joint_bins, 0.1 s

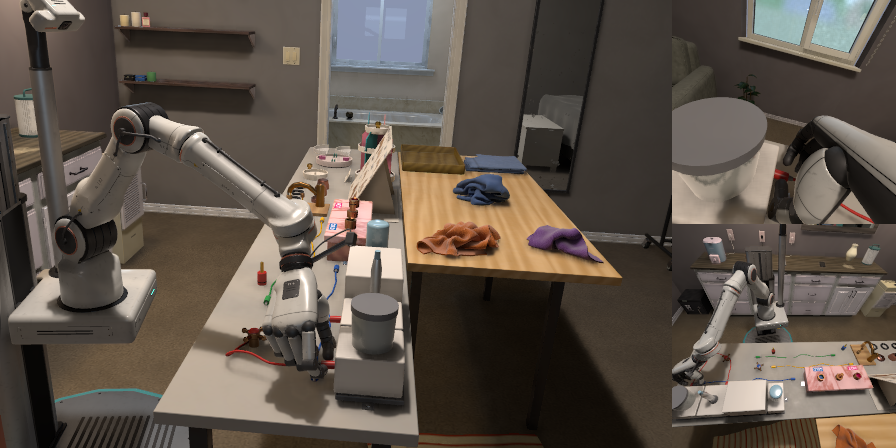R joints 31 29 87 -62 53 100, 633 -469 45, 34 -12 -93, -32 -95 1, 13, tips 24 41 155, 25 90 156, 9 61 103, -14 58 89, -30 56 81. Torso joints 350. Base. Camera 547 -1403 672, 9 94 -34, 100 -8 4

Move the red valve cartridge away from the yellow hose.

128 128 128 128 128 128 23 128 128 128 128 128 128 128 128 128 128 128 129 129 128 129 128 128 128 128
